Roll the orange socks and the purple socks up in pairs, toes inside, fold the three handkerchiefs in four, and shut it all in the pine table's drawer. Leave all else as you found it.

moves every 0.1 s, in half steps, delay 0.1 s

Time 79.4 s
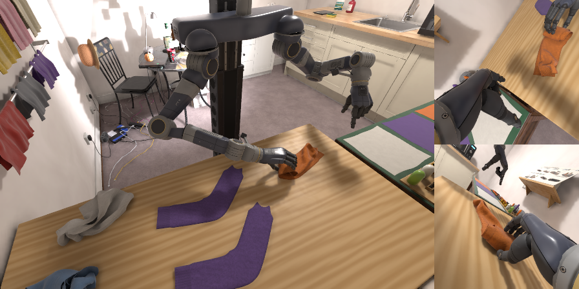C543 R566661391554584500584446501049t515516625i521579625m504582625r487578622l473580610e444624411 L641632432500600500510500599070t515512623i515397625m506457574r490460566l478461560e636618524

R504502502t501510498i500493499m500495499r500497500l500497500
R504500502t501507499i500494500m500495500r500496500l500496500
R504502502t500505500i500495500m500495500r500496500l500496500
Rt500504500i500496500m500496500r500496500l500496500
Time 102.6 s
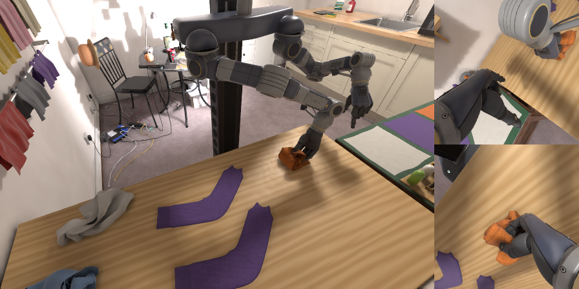C543 R580658404426544449536590525012t516533625i521561626m504560626r487555622l473556609e544575405 L642633432500600500510500599070t515512623i515397625m506457574r490460566l478461560e636618524

Rt499499500i500501500m500503500r500508499l500507500
Rt499497500i500502500m500504500r501508500l499509500
R497496501i500502500r501507500l500507500
Ri500501499m500502499r500503500
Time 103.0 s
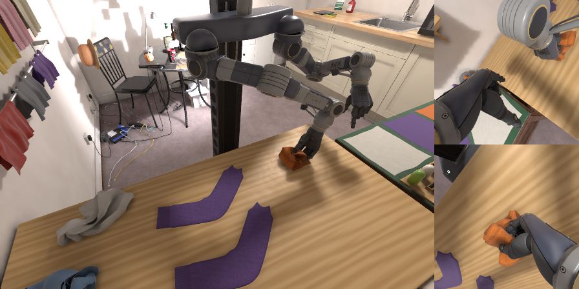C543 R580658404426544449536590525019t515530625i521563626m504563626r488562622l472564609e544575406 L642633432500600500510500599070t515512623i515397625m506457574r490460566l478461560e636618524

Rr500501500
Rt500501499
Rt500496499i500504500m500505500r500504500l500505500
R497498501t500498499i500502500m500503500r500501500l500502500
R499496502t500491500i499509500m500510500r500508500l500508500
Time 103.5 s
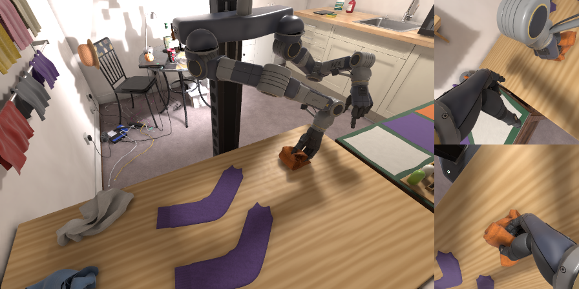C543 R580658404426544449536590525024t515527624i521567625m504567625r488566622l473568609e544575406 L642633432500600500510500599070t515512623i515397625m506457574r490460566l478461560e636618524

R499496502t500497500i500504500m500506500r500503500l500502500
R499494502502500496500t500494500i500506500m501510499r500507500l500507500
R501494503507500490500t500499500i500501500m501506500r500503500l500503500
R506492505512500486500t500496500i500503500m500508500r500505500l500505500
